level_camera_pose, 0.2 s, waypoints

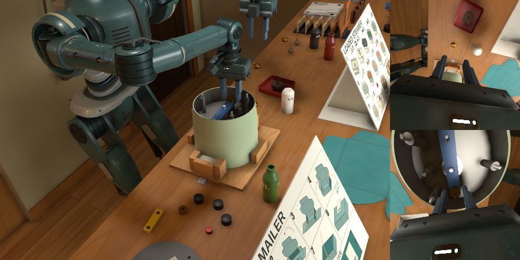R 52 597 956, 0 100 0, -91 0 42, 34. L 163 506 1182, 0 100 1, 86 0 -51, 38. Base. Camera 761, -6 60 80, 100 10 0
R513649489500600500409500542034 L541626545500600501586500449038 B500500500

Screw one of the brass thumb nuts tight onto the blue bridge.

R513649489500600500400500501034 L541626546
